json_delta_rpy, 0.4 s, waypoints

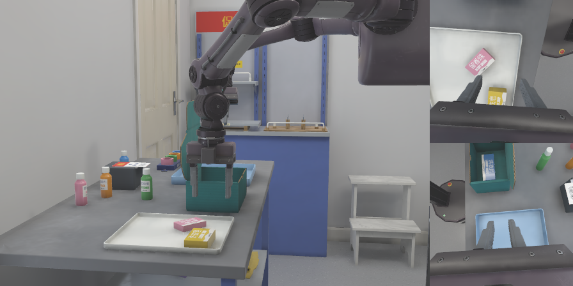R 602 -272 215, -7 50 -86, 99 15 0, 26. L 463 262 98, 0 0 -100, -99 -12 0, 69. Base. Camera 95 1407 388, 30 -94 -14, -95 -30 -1

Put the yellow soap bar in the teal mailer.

{"right": {"position": {"x": 0.0, "y": 0.9, "z": 0.8}}, "left": {"position": {"x": -10.7, "y": 109.1, "z": -16.8}, "rotation": {"roll": 0.4, "pitch": 0.1, "yaw": -0.5}}, "base": {"forward": 0.0, "left": -0.1, "turn_left": 0.0}}
